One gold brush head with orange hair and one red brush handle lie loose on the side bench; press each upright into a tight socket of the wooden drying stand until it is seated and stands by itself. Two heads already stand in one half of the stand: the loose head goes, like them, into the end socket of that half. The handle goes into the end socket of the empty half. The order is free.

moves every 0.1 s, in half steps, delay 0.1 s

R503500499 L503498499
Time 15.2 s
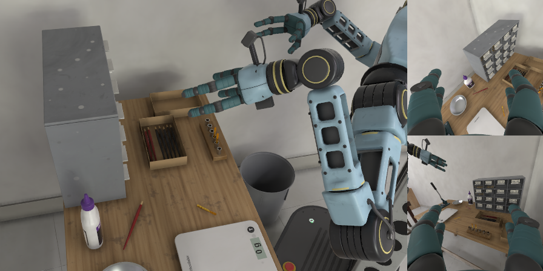C543 R563667536426507433434510575111t519434631i519566631m481566631r481434631e668701559 L511631420417550526545530584112t519566631i519434631m481434631r481566631e582663365

hold
hold
R502498501
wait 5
L503502502t500499500i500501500m500501500r500499500
L501516503500500496500t500488500i500512500m500512500r500488500
L497534505500500488500
L493556507498500480500t500489500i500511500m500511500r500489500
L490572508499498476500t500489500i500511500m500511500r500489500
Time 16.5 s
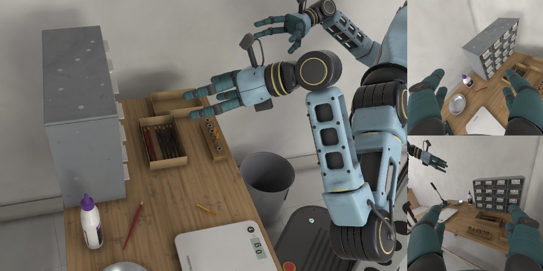C543 R563667536426507433434510575111t519434631i519566631m481566631r481434631e668701559 L510634420419552526546529584099t519557631i519442632m481442632r481558632e583663365

L492582509499498471500t500489498i500511500m500511500r500489500
L493586507499498471500t500489494i500511496m500511496r500489496
L496588507497498470500t500487486i500511490m500511490r500489490
L497588508497498470500t500484483i500514484m500514484r500486484
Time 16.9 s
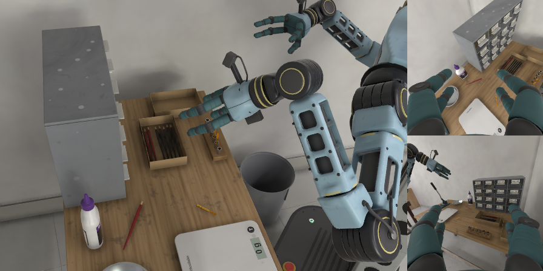C543 R563667536426507433434510575111t519434631i519566631m481566631r481434631e668701559 L508648421428565525549522585074t519544629i519454631m481454631r481546631e584664364

L499588509497496470500t500487486i500515484m500515484r500485484e507490493
L501586510497496470500t500490490i500512487m500512487r500488487e501488494
L504588509496496472500t500492495i500509491m500509491r500491491e501488494
L505588510498496473500t500491497i500508494m500508494r500492494e498486496
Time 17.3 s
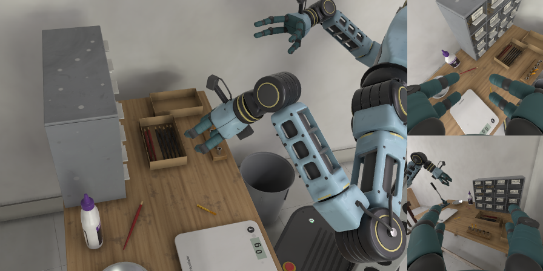C543 R563667536426507433434510575111t519434631i519566631m481566631r481434631e668701559 L508664423441577523550514585041t519527612i519470615m481470615r481530615e585662364

L506588509496496472500t500491499i500508497m500508497r500492497
L509588508496496472500t500494499i500509498m500509498r500491498
L511588509495496474500t500496498i500502498m500502498r500498498
L511588509494496475500t500492496i500509494m500509494r500491494e483498504
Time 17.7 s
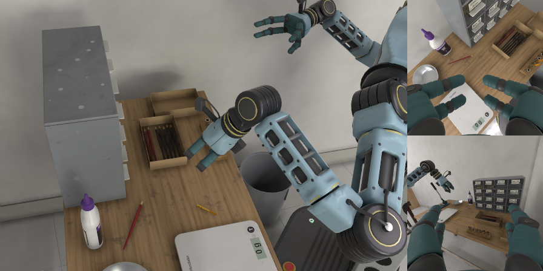C543 R563667536426507433434510575111t519434631i519566631m481566631r481434631e668701559 L509681424454587520550507586022t519517609i519479609m481479609r481521609e584660363

L514588508493496477500t500498500i500503499m500503499r500497499e480498506
L515588510491496476500t500496498i500509496m500509496r500491496
L518588509491496476500t500504502i500500503m500500503r500500503
L520588510490496478500
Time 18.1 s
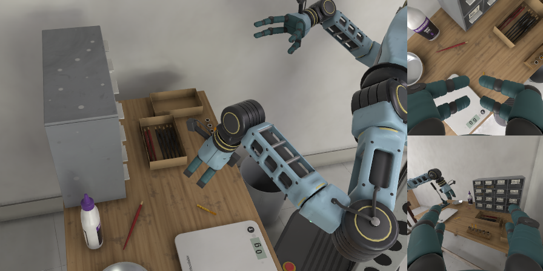C543 R562667536426507433434510575111t519434631i519566631m481566631r481434631e668701559 L511697426468593515549503587011t519513607i519485606m481485606r481515606e581659364

L520588510490496478500i500497503m500497503r500503503
L522588509489498479500e454472514
L522588509488498481500e447464517
L525588509486498482500e435450525
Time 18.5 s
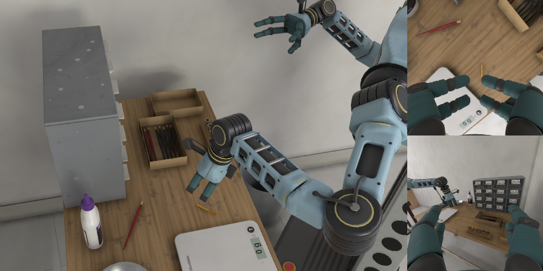C543 R563667536426507433434509575111t519434631i519566631m481566631r481434631e668701559 L514714428481598508547502588015t519516609i519485609m481485609r481515609e574654365

L528588508484500483500e414416540
L527584505484500483500e399398560
L527572502487500487500e408412572
L523558505490500489500e425438571
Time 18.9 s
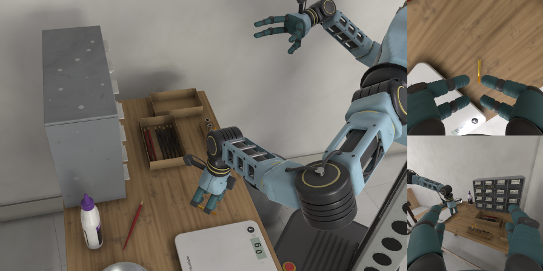C543 R562667536426507434434509575111t519434631i519566631m481566631r481434631e668701559 L518730429492600499547505588016t519516609i519484609m481484609r481516609e559640372

L516534505
hold
L504502500500500500500
hold
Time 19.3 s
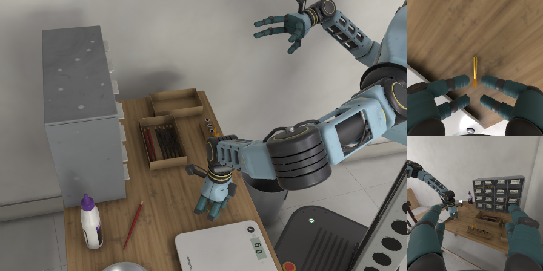C543 R562667536426507433434510575111t519434631i519566631m481566631r481434631e668701559 L521737429496600494547507588016t519516609i519484609m481484609r481516609e550632381

hold
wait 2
L503496499
hold
hold
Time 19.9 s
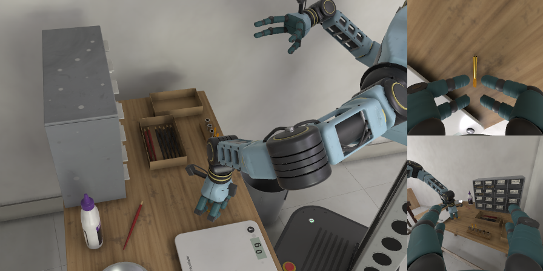C543 R563667536426507433434510575111t519434631i519566631m481566631r481434631e668701559 L521737429496600494547507588016t519516609i519484609m481484609r481516609e550632381

hold
hold
L502502501
L504506500e490492513
L504510500e487488518
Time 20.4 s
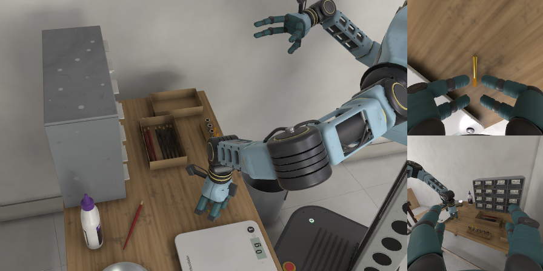C543 R563667536426507433434509575111t519434631i519566631m481566631r481434631e668701559 L522737429496600494547507588016t519516609i519484609m481484609r481516609e550633381

L506512499e486488519
L503510499
L503510499
L503510499
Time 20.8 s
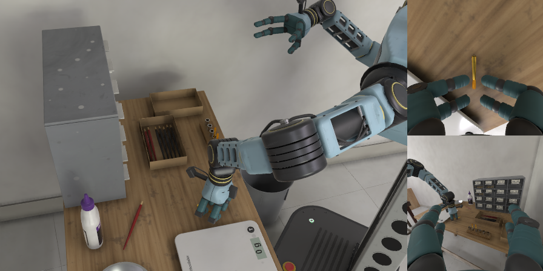C543 R562667536426507433434510575111t519434631i519566631m481566631r481434631e668701559 L522740429496600494547507588016t519516609i519484609m481484609r481516609e548631383

L502510501
L502510501
L502510501e488494519
L503498499e500500500
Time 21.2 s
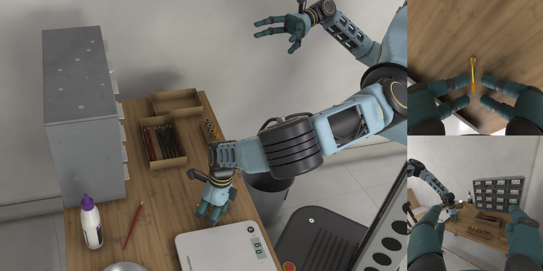C543 R563667536426507433434509575111t519434631i519566631m481566631r481434631e668701559 L522741429496600494547507588015t519516608i519484609m481484609r481515608e546631385

L501496498t500501502
Lr500502502
Lr500501501
hold
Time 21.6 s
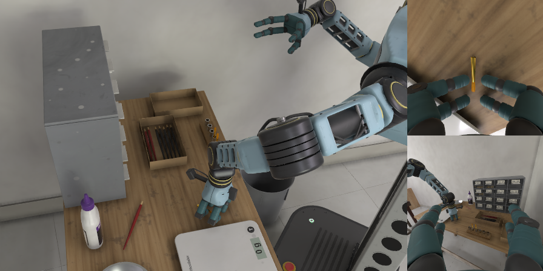C543 R563667536426507433434509575111t519434631i519566631m481566631r481434631e668701559 L522741429496600494547507588016t519516609i519484609m481484609r481516609e547631385

hold
Lt500495500i500504500m500504500r500495500
L501500498i500505500m500505500
L501502498t500495500r500495500
Lt500495500i500505500m500505500r500495500
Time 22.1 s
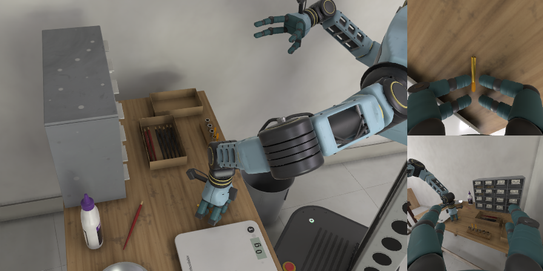C543 R563667536426507433434510575111t519434631i519566631m481566631r481434631e668701559 L522741429496600494547507588008t519512609i519488609m481488609r481512609e547631385

L501504498t500495500i500505500m500505500r500495500
Lt500495500r500495500
L501504498t500496500i500505500m500505500r500496500
Lt500499499i500503498m500502498r500498499
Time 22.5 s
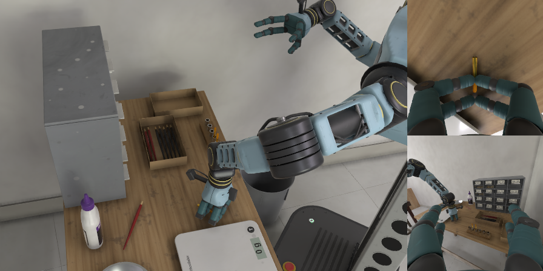C543 R563667536426507433434509575111t519434631i519566631m481566631r481434631e668701559 L522742429496600494547507588000t519506609i519492609m481492609r481507608e546631385

Li500503497m500503497r500498498
Lt500498498i500504497m500504497r500496498
Lt500497499m500504498
Lr500497499
hold
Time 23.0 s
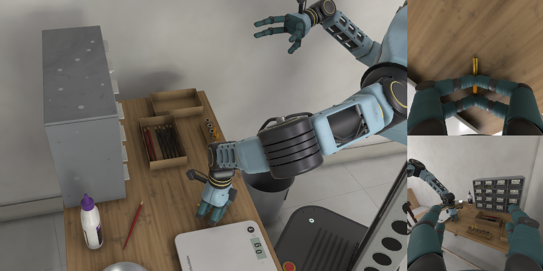C543 R563667536426507433434510575111t519434631i519566631m481566631r481434631e668701559 L522742429496600494547507588000t519506608i519493608m481494608r481506608e546631385

hold
L503492499
L503486499
L502480501
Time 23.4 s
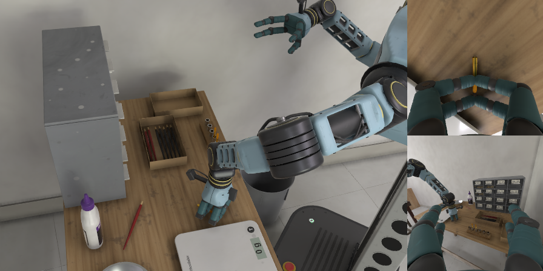C543 R563667536426507433434510575111t519434631i519566631m481566631r481434631e668701559 L522742429496600494547507588000t519505608i519493608m481494608r481506608e547631385

L501476503501498498500
L499478513512490500500t500497498i500505497m500505497r500496497
L496482528522480502500
L495486546537466504500t500496497i500506496m500506496r500494496
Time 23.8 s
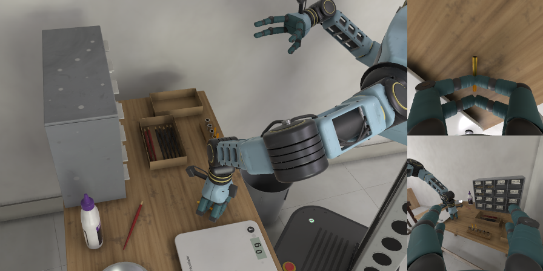C543 R563667536426507433434510575111t519434631i519566631m481566631r481434631e668701559 L522738430497600496545505589000t519505608i519493608m481494608r481506608e549631382

L493488557547456503500
L494486562556450502500i500508495m500507495r500493495
L495484565558448501500t500495496
L497480566559446499500i500509494m500508494r500492494
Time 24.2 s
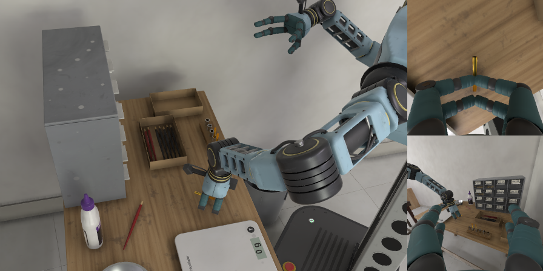C543 R563667536426507433434510575111t519434631i519566631m481566631r481434631e668701559 L520736439493598520523482596000t519505609i519493608m481494608r481505608e555636375

L498478564561448496500
L498476560561448493500t500494495i500510493m500509493r500491493
L499474558562448491500e542544479
L499472554561448489500t500493494i500511492m500510492r500490492e539544482
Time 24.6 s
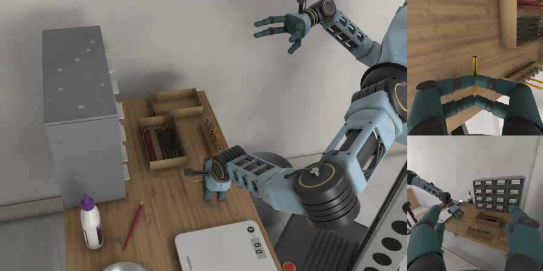C543 R563667536426507433434510575111t519434631i519566631m481566631r481434631e668701559 L519732451484585550492448585000t519505609i519494609m481494608r481505608e563644369

L502472553563450485500e543552484
L503472549563452482500t500492494i500512491m500511491
L505472548564452481500t500492493i500512490m500512490r500489491
L508472545562452480500e574592499
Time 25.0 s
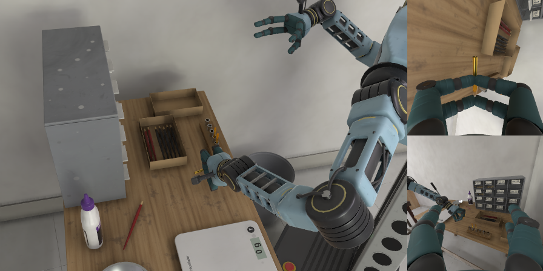C543 R563667536426507433434509575111t519434631i519566631m481566631r481434631e668701559 L519727461471564571464424554000t519505609i519494609m481494608r481505608e570653366

L509472543563454478500t500491492i500513489m500512489r500488490e579596509
L511472540564456476500e580592519
L512474538564456474500i500514488m500513489r500487489e579588528
L513476536564456474500t500490491i500515487m500514488r500487488e573580534
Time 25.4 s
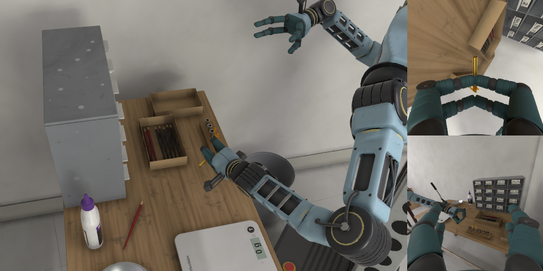C543 R563667536426507433434509575111t519434631i519566631m481566631r481434631e668700559 L519722469457539581444418510000t519505609i519494609m481495608r481505608e584670367

L515478537562458473500e569574541
L519476538565460472500t500489490i500515486m500514486r500486487e561564542
L518478535566460470500e553556547
L518482532564460469500i500516485m500515486r500485486e551552551
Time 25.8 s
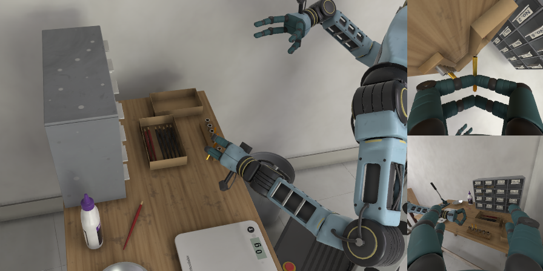C543 R563667536426507433434510575111t519434631i519566631m481566631r481434631e668701559 L521717475440517578434434464000t519505609i519494609m481495608r481505608e597683374

L516484531564460469500e550552557
L515488528562462468500t500488489i500517484m500516485r500484485e549550561
L512494526562462468500e548546567
L507502519552466473500t500488488i500518483m500517484r500484484
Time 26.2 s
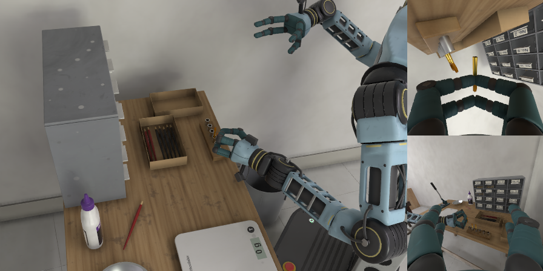C543 R563667536426507433434510575111t519434631i519566631m481566631r481434631e668701559 L523714481424502565438469428000t519505609i519494609m481495608r481505608e606693384

L504508512540472478500
L503508507525482487500t500487488i500519482m500517483r500483483
hold
hold
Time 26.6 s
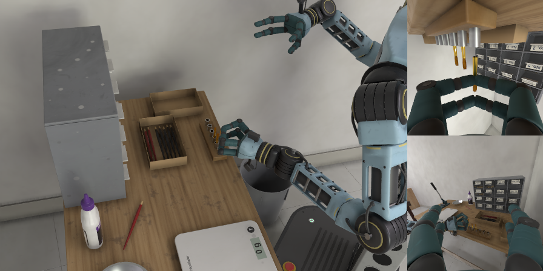C543 R563667536426507433434510575111t519434631i519566631m481566631r481434631e668700559 L524715483413498550450499413000t519505609i519494609m481495608r481504607e612698393

hold
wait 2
L499500497
hold
hold
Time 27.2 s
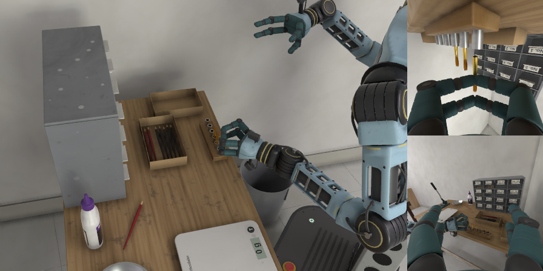C543 R563667536426507433434510575111t519434631i519566631m481566631r481434631e668700559 L524715483413498549451500413000t519505609i519494609m481495608r481504607e612699394

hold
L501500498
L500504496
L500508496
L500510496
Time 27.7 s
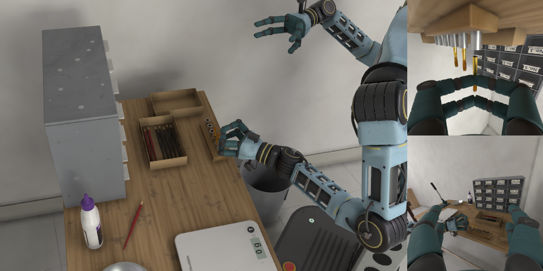C543 R563667536426507433434510575111t519434631i519566631m481566631r481434631e668700559 L524716483413498549451500413000t519505609i519494609m481495608r481504607e612698394

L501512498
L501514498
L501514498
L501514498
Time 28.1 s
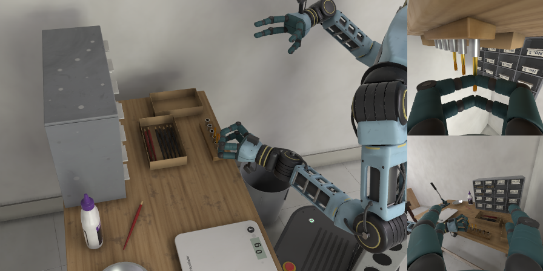C543 R563667536426507433434510575111t519434631i519566631m481566631r481434631e668700559 L524718483413498549451500413000t519505609i519494609m481495608r481504607e611698393

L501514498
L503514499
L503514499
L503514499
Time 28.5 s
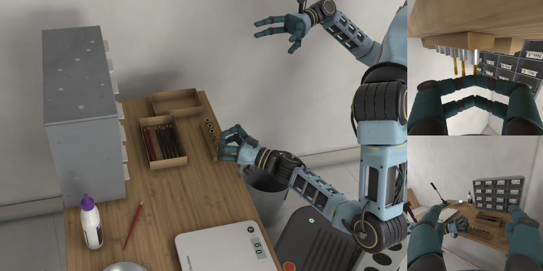C543 R563667536426507433434510575111t519434631i519566631m481566631r481434631e668700559 L524720482413498549451500413000t519505608i519495608m481495608r481504607e610699393

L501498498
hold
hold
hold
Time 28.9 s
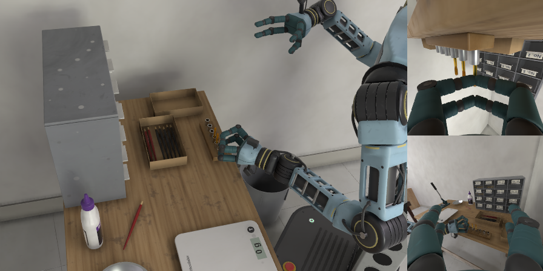C543 R563667536426507433434510575111t519434631i519566631m481566631r481434631e668701559 L524720482413498549451500413000t519505608i519495608m481495608r481504607e610699393

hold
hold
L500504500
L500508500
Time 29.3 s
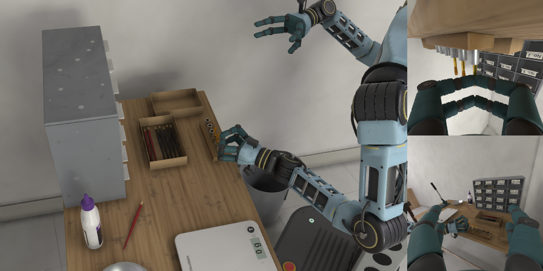C543 R563667536426507433434510575111t519434631i519566631m481566631r481434631e668701559 L524720482413498549451500413000t519505608i519495609m481495608r481504607e610699393

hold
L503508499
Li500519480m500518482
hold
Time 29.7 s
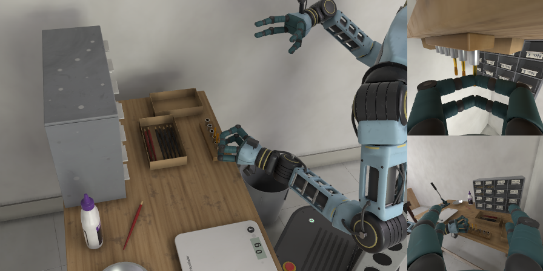C543 R563667536426507433434509575111t519434631i519566631m481566631r481434631e668700559 L524720483413498549451500413000t519505608i519494609m481495608r481504607e609699393

hold
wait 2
L501506498t500491493i500514488m500513490r500488490
L501504498t500498499i500504498m500503498r500497498
Lt500502500i500498500m500498500r500502500
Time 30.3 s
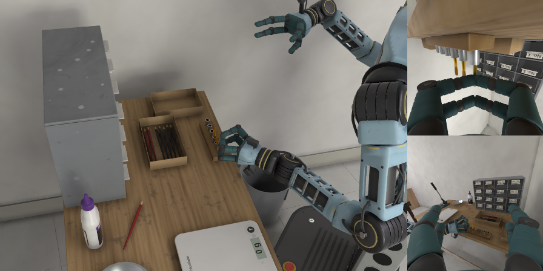C543 R563667536426507433434509575111t519434631i519566631m481566631r481434631e668700559 L524720482413498549451500413000t519505608i519494609m481495608r481505608e610699393

Lt500504500i500496500m500496500r500504500
L508502495t500510500i500490500m500490500r500510500
L518500490t500509500i500490499
L533494481t500507500i500493499
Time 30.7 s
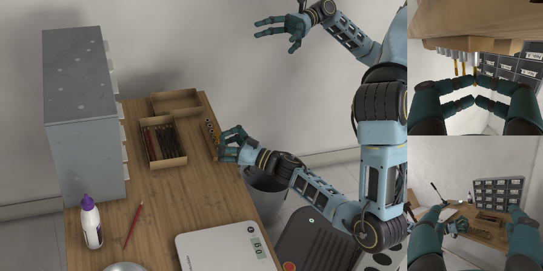C543 R563667536426507433434510575111t519434631i519566631m481566631r481434631e668701559 L524721482413498549451500413003t519509609i519490609m481491609r481509608e610699393

L543492473501498498500t500504500m500496500r500504500
L530490467507488497500i500499500
L506486459516476493500
L477478450525462490500
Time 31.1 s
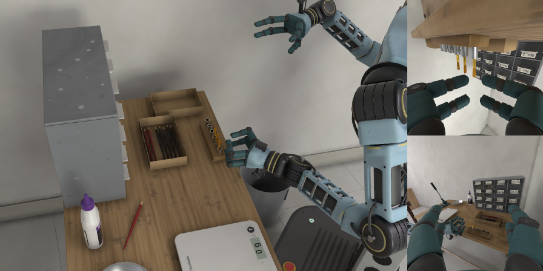C543 R563667536426507433434509575111t519434631i519566631m481566631r481434631e668700559 L530720478412499547453502412017t519517609i519484609m481484609r481516608e613695389

L459474441532452487500
L441478435533444485500
L433488433531442484500
L426500433529440483500
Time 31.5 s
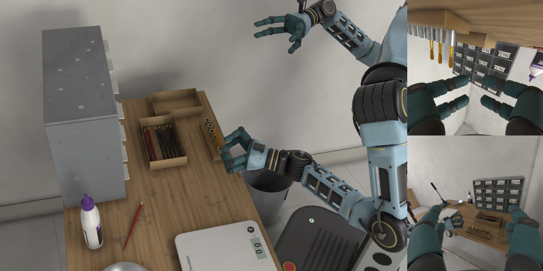C543 R563667536426507433434510575111t519434631i519566631m481566631r481434631e668700559 L523716468403500523478520405018t519517609i519483609m481483609r481516608e620697395

L424512434524440480500
L420522431521442478500
L420528431518444476500
L419534429515444472500
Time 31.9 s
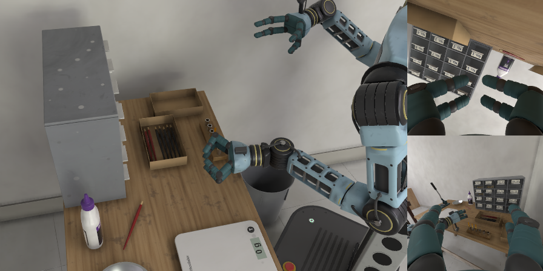C543 R563667536426507433434510575111t519434631i519566631m481566631r481434631e668700559 L510717455401510488515535408018t519517609i519483609m481483609r481516608e621703411

L421536430515444469500
L424536429515446465500
L429534428517448461500
L433532426521450459500
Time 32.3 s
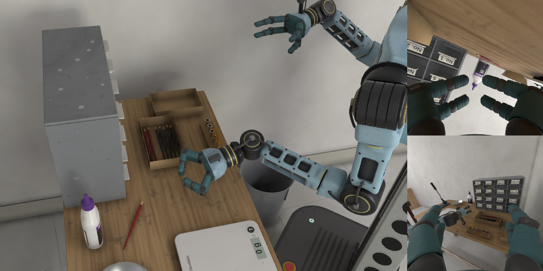C543 R563667536426507433434510575111t519434631i519566631m481566631r481434631e668700559 L495724442414528458550537422018t519517609i519483609m481483609r481516608e610707428

L438530426525452456500
L443528429530454452500
L448526432535458451500
L454522438541462450500
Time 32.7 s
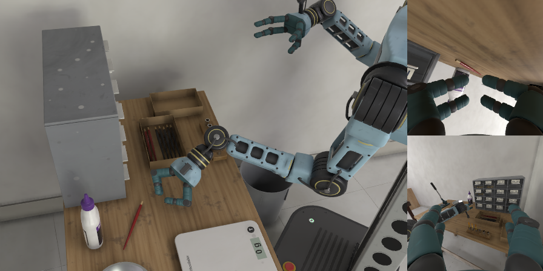C543 R563667536426507433434510575111t519434631i519566631m481566631r481434631e668700559 L485731429440554441579529446018t519517609i519483609m481483609r481516608e591706440

L458518446548466450500
L462514460556472452500
L463512472562480456500
L464512489568488462500
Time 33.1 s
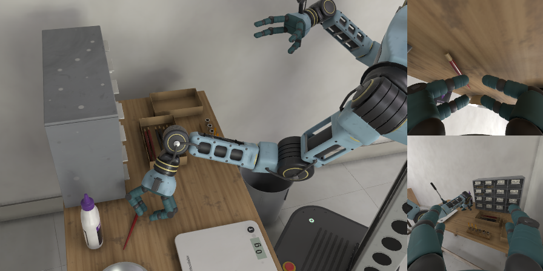C543 R563667536426507433434510575111t519434631i519566631m481566631r481434631e669700559 L477735419473583450595513471018t519517609i519483609m481483609r481516608e568697443

L467512503569492468500
L475512513561496474500
L483510516549498481500
L493506512531500488500
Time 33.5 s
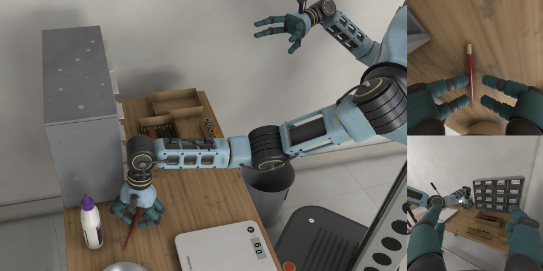C543 R563667536426507433434509575111t519434631i519566631m481566631r481434631e669700559 L472739419495599486598502480018t519517609i519483609m481483609r481516608e550684438

hold
hold
hold
hold
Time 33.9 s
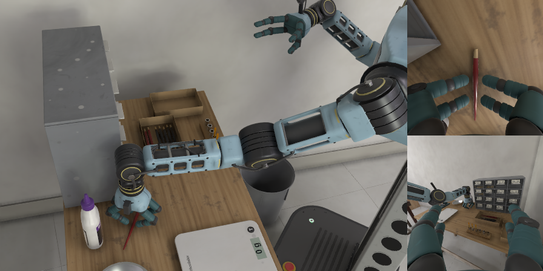C543 R563667536426507433434510575111t519434631i519566631m481566631r481434631e669700559 L471740421501600500598499480018t519517609i519483609m481483609r481516608e546679435

L503498499
hold
hold
hold
